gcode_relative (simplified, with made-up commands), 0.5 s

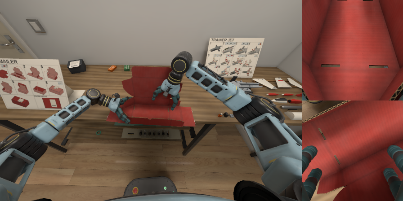R 480 -98 940, 1 20 -98, 51 84 18, 94, tips 19 -55 131, 19 55 131, -19 55 131, -19 -55 131. L 502 89 844, -10 -86 -50, -99 12 0, 112, tips 19 86 119, 19 -81 122, -19 -73 126, -19 76 125. Base. Head -4 48. Camera 129 -5 1342, 67 -5 -74, -7 -100 0

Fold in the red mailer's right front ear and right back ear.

T1 G91 G1 X-21.9 Y-62.8 Z-4.7 A13.3 B14.4 C-28.6 S94.6
T2 G91 G1 X0.0 Y-0.4 Z0.1
